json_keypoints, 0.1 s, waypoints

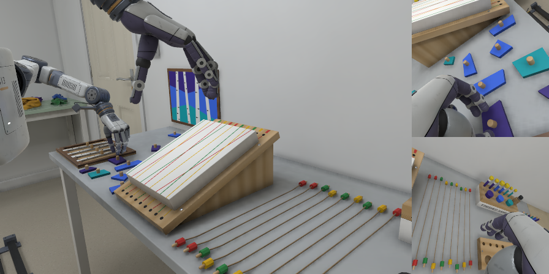R 490 -388 331, 0 0 -100, 100 0 0, 96, tips 15 -12 123, 21 106 124, 4 106 125, -13 107 122, -28 104 102. L 350 305 47, 0 0 -100, -58 82 0, 27, tips 15 -26 124, 24 -67 125, 6 -68 125, -10 -40 66, -21 -39 59. Base. Camera 423 -898 397, 21 94 -27, 97 -24 -5
{"right": {"points": [489.6, -388.0, 451.4, 431.6, -388.0, 331.4, 547.6, -387.9, 331.3], "thumb": [15.0, -12.0, 123.1], "index": [21.1, 105.6, 124.2], "middle": [4.0, 106.3, 125.3], "ring": [-12.5, 106.7, 121.6], "little": [-28.1, 104.4, 102.2]}, "left": {"points": [349.5, 304.7, 166.9, 336.1, 323.8, 46.9, 363.0, 285.8, 46.9], "thumb": [14.8, -25.9, 124.3], "index": [23.8, -67.4, 125.3], "middle": [6.5, -67.5, 124.8], "ring": [-9.8, -39.9, 66.0], "little": [-21.1, -39.0, 59.5]}, "base": [0.0, 0.0, 0.000]}

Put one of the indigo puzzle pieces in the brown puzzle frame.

{"right": {"points": [489.5, -388.0, 451.4, 431.5, -388.1, 331.4, 547.5, -387.9, 331.4]}, "left": {"points": [349.4, 304.2, 151.9, 339.0, 320.2, 31.9, 360.1, 289.4, 31.8], "thumb": [14.8, -30.9, 124.3], "index": [23.8, -62.4, 125.3], "middle": [6.5, -63.5, 124.8], "ring": [-9.9, -40.0, 65.4], "little": [-21.7, -39.1, 58.9]}, "base": [-0.1, 0.1, 0.000]}
